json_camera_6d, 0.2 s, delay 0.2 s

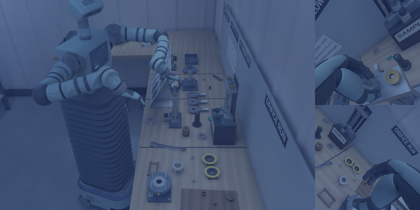R -103 19 1340, 4 82 57, 100 -1 -6, 40, tips 12 13 104, 20 65 105, 5 66 105. L 103 -93 1755, 5 83 56, -95 21 -23, 26, tips 13 -20 105, 20 -58 106, 5 -58 105. Base. Camera 1148, -4 -83 -56
{"right": {"position": [-0.103, 0.019, 1.340], "rotation": [0.044, -0.566, 0.823, 0.998, -0.008, -0.058], "gripper": 0.040, "thumb": [0.012, 0.013, 0.104], "index": [0.020, 0.065, 0.105], "middle": [0.005, 0.066, 0.105]}, "left": {"position": [0.103, -0.093, 1.755], "rotation": [0.308, 0.519, -0.797, -0.950, 0.208, -0.232], "gripper": 0.026, "thumb": [0.013, -0.020, 0.105], "index": [0.020, -0.058, 0.106], "middle": [0.005, -0.058, 0.105]}, "base": [0.000, 0.000, 0.000]}

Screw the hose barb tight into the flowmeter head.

{"right": {"position": [-0.103, 0.019, 1.341], "rotation": [0.044, -0.565, 0.824, 0.998, -0.008, -0.058], "gripper": 0.040, "thumb": [0.012, 0.012, 0.104], "index": [0.021, 0.066, 0.105], "middle": [0.005, 0.065, 0.105]}, "left": {"position": [0.103, -0.094, 1.755], "rotation": [0.307, 0.523, -0.795, -0.951, 0.206, -0.231], "gripper": 0.019, "thumb": [0.013, -0.025, 0.105], "index": [0.020, -0.053, 0.106], "middle": [0.006, -0.055, 0.106]}, "base": [0.000, 0.000, 0.000]}
